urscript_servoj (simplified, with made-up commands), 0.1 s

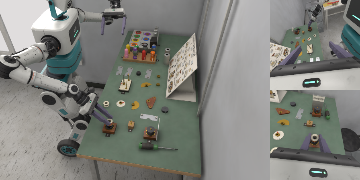R joints 24 113 -57 127 -149 23 78, 429 -487 76, 70 -8 -71, -12 -99 0, 34. L joints 59 40 -24 118 -70 89 -26, 373 61 305, -1 -81 -59, -99 9 -11, 128. Torso joints 313. Base. Camera 631 -1267 1014, -6 74 -67, 100 9 1
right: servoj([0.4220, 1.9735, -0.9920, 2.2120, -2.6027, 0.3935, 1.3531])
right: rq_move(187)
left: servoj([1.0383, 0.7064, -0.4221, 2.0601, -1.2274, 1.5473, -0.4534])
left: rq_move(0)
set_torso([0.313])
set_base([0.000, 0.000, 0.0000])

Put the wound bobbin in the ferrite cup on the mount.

right: servoj([0.4327, 1.9684, -1.0062, 2.2104, -2.6137, 0.3999, 1.3624])
right: rq_move(198)
set_base([0.000, 0.000, 0.0001])
